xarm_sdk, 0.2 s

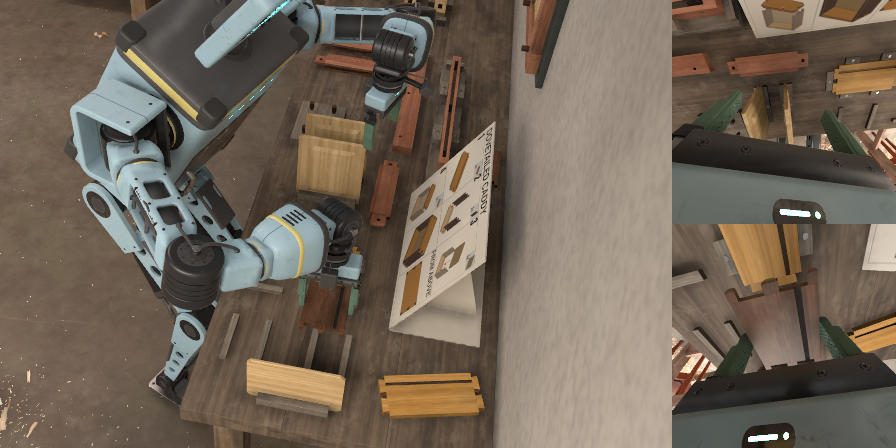R 480 -186 91, 5 -15 -99, 94 35 0, 89. L 387 192 239, 1 0 -100, 0 -100 0, 110. Base. Camera 922 -1119 1391, -30 63 -72, 87 49 7
right.set_servo_cartesian([479.5, -186.2, 90.7, -179.7, 9.2, 110.2])
right.set_gripper_position(688)
left.set_servo_cartesian([387.0, 192.5, 239.2, 179.8, -0.3, 0.1])
left.set_gripper_position(850)
base.move(0.0, 0.0, 0.0)

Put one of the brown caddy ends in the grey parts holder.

right.set_servo_cartesian([508.5, -215.7, 65.7, -180.2, 8.2, 110.2])
right.set_gripper_position(611)
left.set_servo_cartesian([386.7, 192.5, 238.4, 179.9, -0.2, 0.1])
base.move(-0.1, 0.0, 0.0)
